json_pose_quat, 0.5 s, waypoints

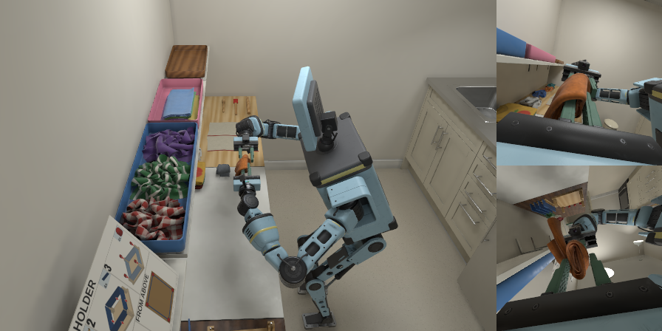R 451 -34 378, 0 99 -17, -100 1 1, 38. L 455 1 368, 0 -99 17, -100 0 2, 13. Base. Camera 516 1232 1348, -5 -78 -62, -100 4 2
{"right": {"position": [0.451, -0.034, 0.378], "rotation": [0.453, -0.536, 0.546, 0.457], "gripper": 0.038}, "left": {"position": [0.455, 0.001, 0.368], "rotation": [0.546, 0.460, -0.450, 0.536], "gripper": 0.013}, "base": [0.000, 0.000, 0.000]}

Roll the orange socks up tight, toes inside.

{"right": {"rotation": [0.452, -0.536, 0.545, 0.459], "gripper": 0.033}, "left": {"position": [0.455, 0.000, 0.368], "rotation": [0.544, 0.455, -0.453, 0.540], "gripper": 0.012}}
